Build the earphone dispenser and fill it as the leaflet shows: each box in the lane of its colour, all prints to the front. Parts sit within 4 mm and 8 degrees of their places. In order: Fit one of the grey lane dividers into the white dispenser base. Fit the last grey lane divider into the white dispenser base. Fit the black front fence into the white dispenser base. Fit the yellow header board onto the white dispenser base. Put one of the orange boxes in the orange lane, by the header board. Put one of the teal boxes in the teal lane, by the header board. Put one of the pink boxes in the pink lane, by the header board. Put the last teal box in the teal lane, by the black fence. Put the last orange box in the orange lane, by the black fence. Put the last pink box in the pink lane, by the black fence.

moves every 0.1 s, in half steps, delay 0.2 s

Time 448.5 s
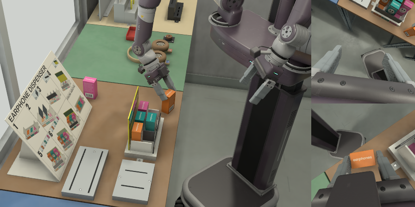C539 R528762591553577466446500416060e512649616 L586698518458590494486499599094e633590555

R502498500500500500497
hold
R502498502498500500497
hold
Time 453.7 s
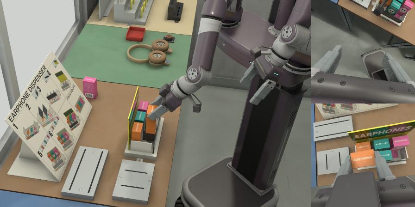C539 R508735529438578510513498599051e559638567 L586698518458590494486499599094e634590555

R501506504
hold
R500498502
R500498502
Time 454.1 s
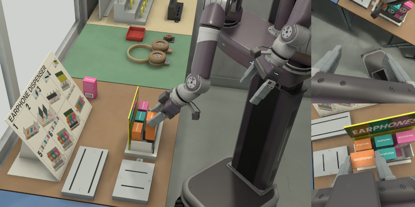C539 R508741529438578510514499599051e558643566 L586698518458590494486499599094e634590555

R493504503
R485510507
R489518506
R496528503
R500536502500500500500
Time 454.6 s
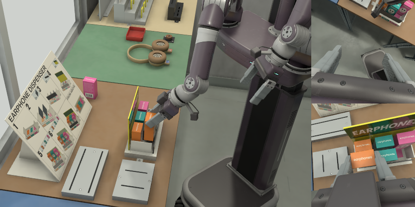C539 R507743529438578510514499599051e557644566 L586698518458590494486499599094e634590555

R500540502
R500536502
R502532502
R502524502
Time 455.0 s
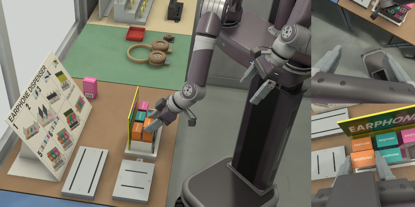C539 R506750529438578510514498599051e556650564 L586698518458590494486499599094e634590555

R500516502
R500506502
hold
hold
